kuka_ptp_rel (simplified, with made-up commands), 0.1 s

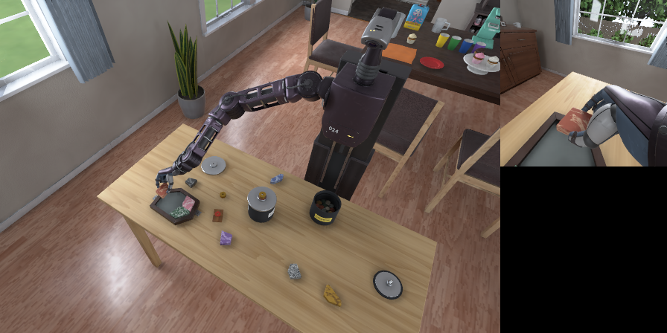R joints 41 62 -68 60 25 -40 132, 519 -561 73, 52 3 -85, 6 -100 0, 24, tips 13 14 104, 12 64 105, 5 38 53, -9 36 47, -18 35 43. Torso joints 779. Base. Camera 937 104 1049, -56 -33 -76, -53 85 2

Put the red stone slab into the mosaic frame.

PTP_REL {A1 0.65, A2 -1.78, A3 -0.07, A4 -2.94, A5 0.83, A6 1.66, A7 -1.88}
GRIP(9.1)
